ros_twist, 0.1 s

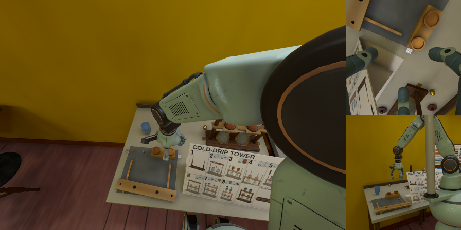R 309 260 950, 1 0 -100, 100 -8 1, 81, tips 0 -48 146, 42 24 146, -42 24 146. Base. Head 6 52. Camera 47 218 1516, 61 6 -79, 10 -99 0

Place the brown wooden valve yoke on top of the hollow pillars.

twist: {linear: {x: -0.136, y: 0.114, z: -0.152}, angular: {x: 0.00, y: 0.00, z: 0.00}}
gripper: {position: 0.081}
thumb: {thumb_x: 0.000, thumb_y: 0.000, thumb_z: 0.000}
index: {index_x: 0.000, index_y: 0.000, index_z: 0.000}
middle: {middle_x: 0.000, middle_y: 0.000, middle_z: 0.000}
cmd_vel: {linear: {x: 0.000, y: 0.000}, angular: {z: 0.00}}
head: {pan: 0.00, tilt: 0.00}
